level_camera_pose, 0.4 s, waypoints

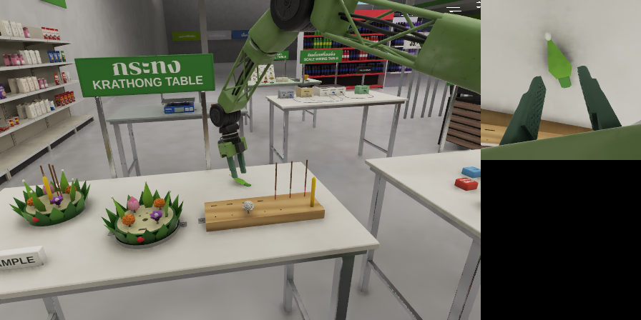R -18 455 1002, 19 97 -15, 62 0 78, 43. Base. Camera 490, -1 36 93, 100 3 0
R496614501519597485562500578043 B500500500

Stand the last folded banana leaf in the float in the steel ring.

R496621500519597485563500578043
